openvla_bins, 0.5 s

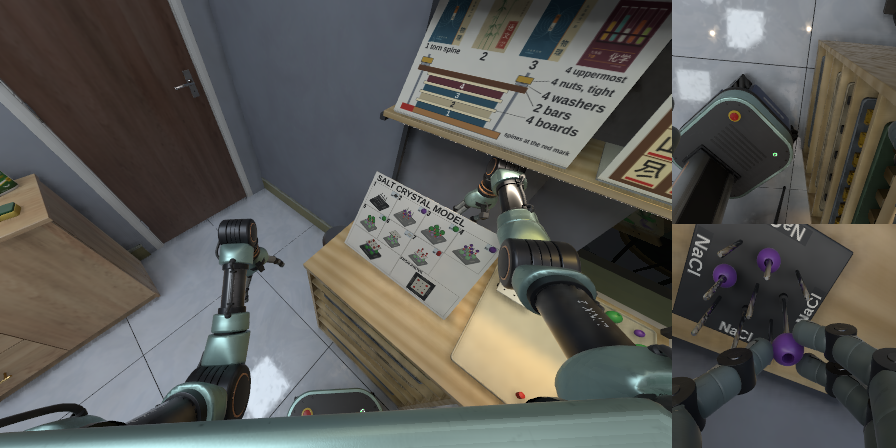R 457 -13 798, -1 58 81, -98 -18 12, 12, tips 0 -15 145, 12 14 146, -12 15 146. L -232 176 712, 0 66 75, 65 -57 50, 126, tips 0 75 145, 12 -74 147, -12 -74 147. Base. Camera 1499, 0 -65 -76

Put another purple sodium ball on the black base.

127 134 135 128 128 128 0 128 128 128 128 128 128 128 128 128 128 128 128 128 128 128 255 128 128 128 128 128 128 128 128 128 128 128 128
